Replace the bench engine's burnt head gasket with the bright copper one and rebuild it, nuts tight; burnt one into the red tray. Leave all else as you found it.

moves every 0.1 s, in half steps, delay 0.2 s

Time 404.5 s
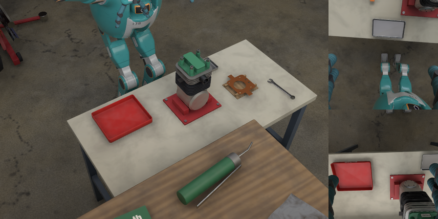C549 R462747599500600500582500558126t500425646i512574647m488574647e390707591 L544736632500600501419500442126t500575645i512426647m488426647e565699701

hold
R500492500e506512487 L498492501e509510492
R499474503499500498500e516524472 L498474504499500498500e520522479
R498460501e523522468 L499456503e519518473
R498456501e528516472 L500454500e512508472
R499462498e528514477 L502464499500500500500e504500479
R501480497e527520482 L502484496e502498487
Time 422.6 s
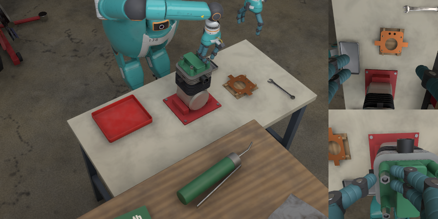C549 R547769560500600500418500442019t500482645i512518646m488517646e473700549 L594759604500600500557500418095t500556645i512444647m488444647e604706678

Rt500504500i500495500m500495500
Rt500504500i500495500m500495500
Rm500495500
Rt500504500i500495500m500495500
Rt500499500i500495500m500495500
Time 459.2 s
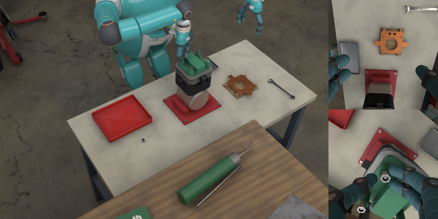C549 R518769561500600500543500590016t500483646i512516647m488516647e449717532 L595759604500600500557500418095t500556645i512444647m488444647e604707678

R501500502500618500500
R501500502500616500500
R501500502500616500500e495478507
R498500501500618500500
R499498503500618500500
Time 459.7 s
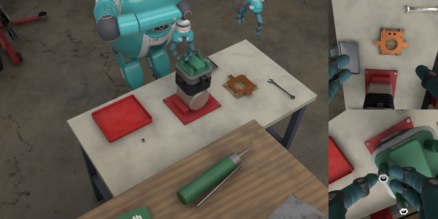C549 R518769562500600500600500505016t500483646i512516647m488516647e448712534 L595759604500600500557500418095t500556645i512444647m488444647e604707678

R501502502500618500500e501480509
R504500502500618500500
R501500502500618500500e498472513
R501500502500616500500
R502498499499616498500
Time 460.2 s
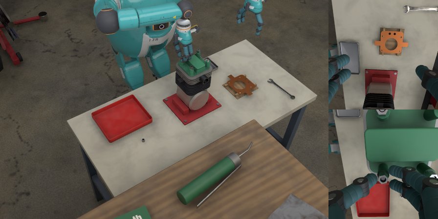C549 R518769562500600500551500414016t500483646i512516647m488516647e448706536 L595759604500600500557500418095t500556645i512444647m488444647e604707678

R503500501500618500500t500504500i500496500m500495500e498474513
R502500499500618500500t500505500i500495500m500494500
R502500499500610500500t500505500i500495500
R500502500500570500500t500505500i500495500m500494500
R500500500t500503500i500495500m500499499
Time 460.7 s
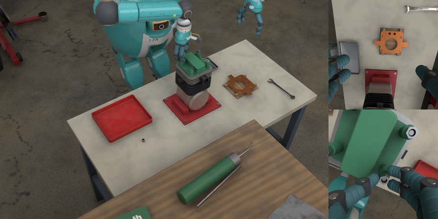C549 R519769562500600500448500415009t500486646i512513647m488512647e448699540 L594759604500600500557500418095t500556645i512444647m488444647e604707678

R500500500500492500500t500500499i500495500
R500500500500470500500t500499499i500494499
R500500500500436500500t500506497i500497498m500494498e499510494
R500500500500404500500t500511496i500495497m500491497
R498500501500388500500
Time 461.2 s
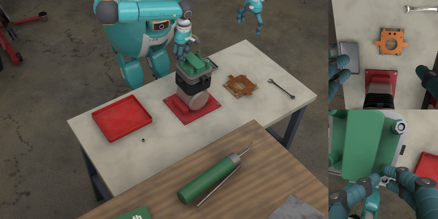C549 R519769562500600500451500413005t500487645i512507647m488511646e448699540 L594759604500600500557500418095t500556645i512444647m488444647e604707678

R499498498500384500500e495522487
R498498497500384500500t500510496i500495498m500492497
R498500497500384500500t500512495m500492497
R500500496500384500500t500513494i500494497m500491497e498522489
R500500496500384500500t500514494i500493497
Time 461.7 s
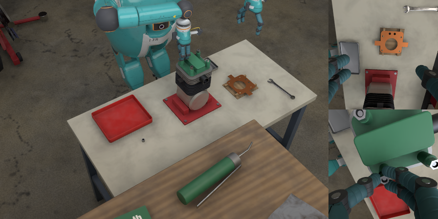C549 R518769563500600500542500409001t500489645i512506646m488508646e448704537 L594759604500600500557500418095t500556645i512444647m488444647e604707678

R500500496500384500500e497520490
R500500493500386500500i500494497
R501500495500386500500e500518493
R501500495500384500500
R503500494500384500500
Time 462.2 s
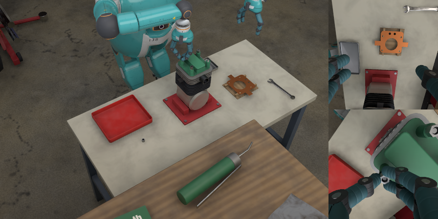C549 R518769562500600501600500493000t500489645i512506646m488507646e448710535 L594759604500600500557500418095t500556645i512444647m488444647e604707678

R504500495499384498500e504516495
R504500495499384498500
R504500495500384500500
R505500497500384500500e507518496
R506500499500384500500
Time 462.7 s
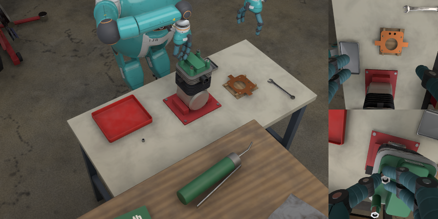C549 R518769562501600501554499584000t500490645i512507646m488508646e448715533 L594759604500600500557500418095t500556645i512444647m488444647e604707678

R506500499498384501500t500511495i500491497m500491496
R504500500500386500500e508514498
R504500500500384500500
R503500501499384498500
R503500501499384498500
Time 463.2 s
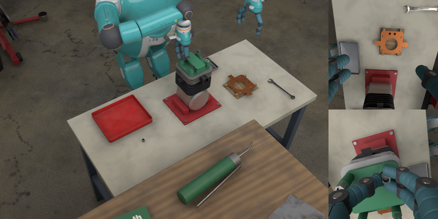C549 R518769561500600501452499588000t500491645i512507646m488508647e450720532 L594759604500600500557500418095t500556645i512444647m488444647e604707678

R501500502500392500500e506512499
R500500500498430501500t500510495i500493496
Rt500511495i500492496m500490496
R499500498500496500500
hold
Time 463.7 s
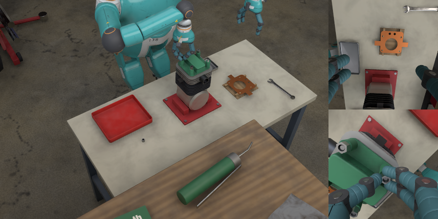C549 R519769562500600500403500523000t500491645i512507646m488508646e452724531 L595759604500600500557500418095t500556645i512444647m488444647e604707678

hold
Rt500509496i500494498m500492497
R499500498500504500500t500503499i500498499m500497499
R499500498500506500500t500499500i500501500m500501500
R499500498500516500500t500498500i500502500m500502500
R501502497500554500500t500497500i500503500m500503500
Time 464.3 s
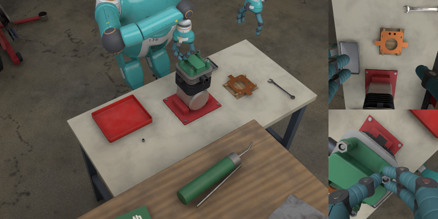C549 R519769562500600500403500523001t500490645i512507646m488509647e452724531 L595759604500600500557500418095t500556645i512444647m488444647e604707678

R498502497500594500500t500496500i500505500m500504500
R498500497500612500500t500495500i500508500m500506500e492482502
R499500498500616500500i500508500m500505499
R500500500500618500500m500504499
R498500501500618500500i500502501m500501500e493480504
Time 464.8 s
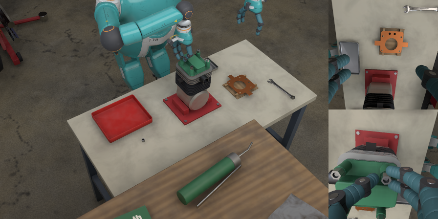C549 R519769561500600500440500580013t500485646i512513646m488515647e451722531 L594759604500600500557500418095t500556645i512444647m488444647e604707678

R498500501500616500500
R498500501500616500500i500499500m500499500e494476506
R498500501502618499500i500499500
R498498501502618499500m500499500
R498500501500618500500e494478506
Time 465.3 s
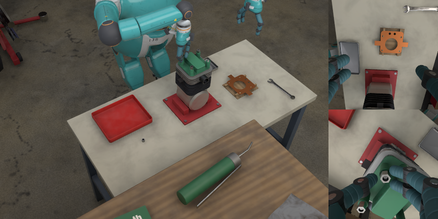C549 R518769561500600500542500591016t500483645i512517647m488517647e449716533 L594759604500600500557500418095t500556645i512444647m488444647e604707678

R499500503500618500500
R499500503500618500500
R499500503500618500500e497482506
R501500502500618500500
R501498502500616500500e499476510
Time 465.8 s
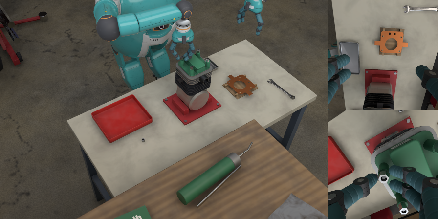C549 R518769562500600500600500504016t500483645i512516647m488516647e448711534 L594759604500600500557500418095t500556645i512444647m488444647e604707678

R501502502500618500500
R503500501499618498500e497474511
R501498502500618500500
R501498502502618499500
R503502501502616499500e500478512
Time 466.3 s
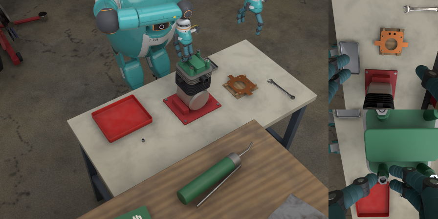C549 R518769562500600500551500414016t500483645i512516647m488516647e448705536 L595759604500600500557500418095t500556645i512444647m488444647e604707678

R502500499500616500500t500504500i500496500m500496500
R502500499500618500500t500505500i500495500m500495500
R502500499500610500500t500505500i500495500m500495500e501476513
R500500500500570500500t500505500i500495500m500495500
Rt500501500i500495500m500499500
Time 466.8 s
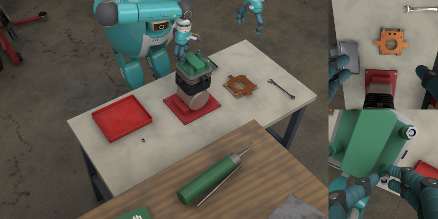C549 R519769562501600501448501415009t500487646i512513647m488513647e448700539 L595759604500600500557500418095t500556645i512444647m488444647e604707678

R500502500500492500500i500495500
R500500500500470500500i500494500
R500500500500436500500t500504499i500498499m500496499
R498500501500404500500t500508497i500497498m500493498
R498500501500388500500t500511496i500495497m500491497e500522488
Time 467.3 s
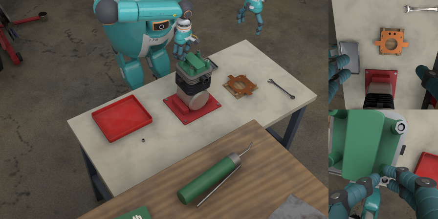C549 R519769562500600500444501417005t500487646i512507647m488512647e448698540 L594759604500600500557500418095t500556645i512444647m488444647e604707678

R497500499500384500500i500495497
R498500497500384500500t500511495i500494497m500492497
R498500497500384500500t500512495i500493497e499518491
R500500496499384498500t500513494i500493497m500492497
R500498496499384498500
